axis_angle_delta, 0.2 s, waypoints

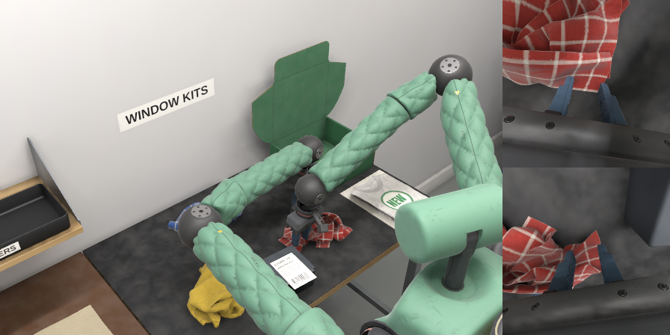R 597 -101 39, 14 1 -99, -7 100 0, 34. L 703 -203 29, -15 25 -96, 85 53 1, 37. Base. Camera -288 776 1223, 63 -50 -59, -63 -78 -2

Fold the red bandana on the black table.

right position: 0.0 0.0 -0.6
left position: 0.0 0.0 -0.3; rotation: -0.87 0.49 0.00 0.5
base: 0.0 0.0 0.0
